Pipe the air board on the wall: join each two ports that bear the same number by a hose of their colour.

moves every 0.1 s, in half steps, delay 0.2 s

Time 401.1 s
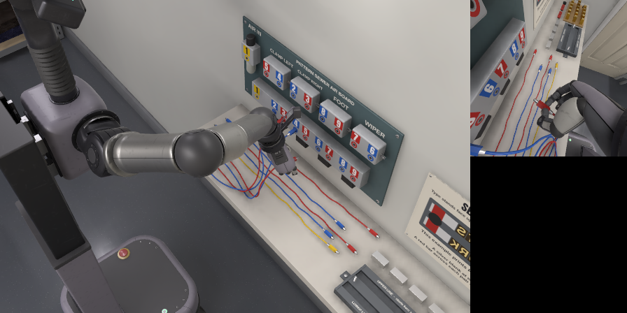C551 R527771472514579560539551423001t514528590i515546593m506538553r491537547e478687409

R505530564514472502500t502513493i503487491
R508528555510480500500t502515492i503485489
R508522543t503517490i504483487
R503514526t502513493i503487491m500500499
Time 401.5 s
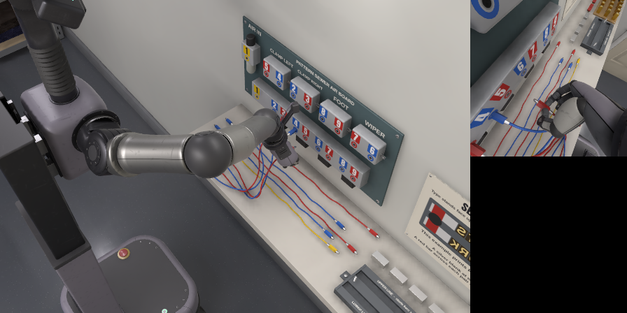C551 R527775483501573568551558436001t514528590i516546593m506538553r491537547e482691413

Rt501512494i502488492
hold
hold
hold
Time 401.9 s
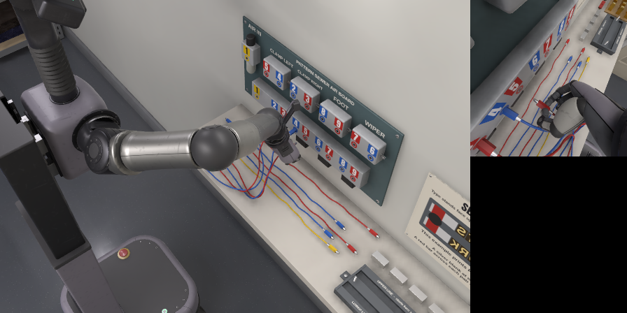C551 R528777486500573569552559438001t514528590i516546593m506538552r491537547e484692416

hold
hold
hold
R507498507
